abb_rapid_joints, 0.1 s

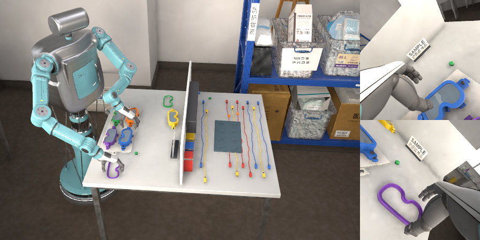R joints 58 52 -83 67 96 -27 -27, 537 -344 34, 0 0 -100, 86 52 0, 78, tips 15 0 125, 21 93 126, 4 93 125. L joints 62 -3 -86 79 24 -97 103, 456 -53 108, -5 -2 -100, -92 -39 5, 59, tips 15 -10 125, 21 -84 125, 4 -84 125. Torso joints 388. Base. Camera 1548 -1473 1483, -37 71 -60, 88 47 1
T_ROB_R: MoveAbsJ [57.9,51.5,-82.9,67.3,95.5,-26.8,-27.5], vmax, fine, tool0;
T_ROB_R: g_MoveTo 78.2;
T_ROB_R: Set_thumb [14.9,0.1,124.5];
T_ROB_R: Set_index [21.2,93.3,125.5];
T_ROB_R: Set_middle [3.8,93.3,125.3];
T_ROB_L: MoveAbsJ [61.6,-3.2,-86.4,79.3,23.9,-97.4,102.6], vmax, fine, tool0;
T_ROB_L: g_MoveTo 59.5;
T_ROB_L: Set_thumb [14.8,-9.8,124.6];
T_ROB_L: Set_index [20.9,-84.3,125.3];
T_ROB_L: Set_middle [4.2,-84.2,125.2];
Set_torso [387.9];
Set_base [0.0,0.0,0.0];

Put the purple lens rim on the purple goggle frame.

T_ROB_R: MoveAbsJ [56.7,50.5,-82.0,65.2,97.1,-26.6,-30.1], vmax, fine, tool0;
T_ROB_R: g_MoveTo 77.8;
T_ROB_R: Set_thumb [14.9,0.2,124.6];
T_ROB_R: Set_index [21.1,92.9,125.4];
T_ROB_R: Set_middle [3.9,92.8,125.3];
T_ROB_L: g_MoveTo 59.9;
T_ROB_L: Set_thumb [15.0,-9.4,124.6];
T_ROB_L: Set_index [20.8,-84.5,125.3];
T_ROB_L: Set_middle [4.2,-84.4,125.2];
